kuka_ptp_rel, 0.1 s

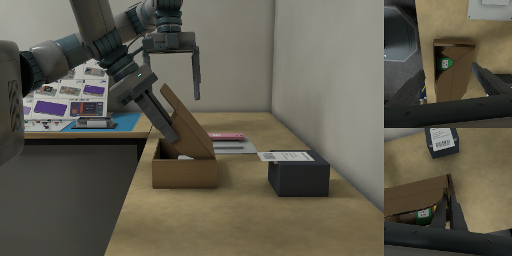R joints 144 12 -130 134 -105 50 140, 534 -53 121, 58 3 -81, -25 -94 -22, 8. L joints 118 40 -93 114 114 -82 -2, 523 125 185, 8 -20 -98, 97 23 3, 112. Torso joints 542. Base. Camera 619 -1018 335, -4 98 -20, 100 4 0

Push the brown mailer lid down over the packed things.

R: PTP_REL {A1 0.01, A2 -0.09, A3 0.04, A4 -0.04, A5 0.07, A6 0.02, A7 0.00}
R: GRIP(8.4)
L: PTP_REL {A1 -0.08, A2 -0.22, A3 0.01, A4 -0.13, A5 0.13, A6 -0.19, A7 -0.06}
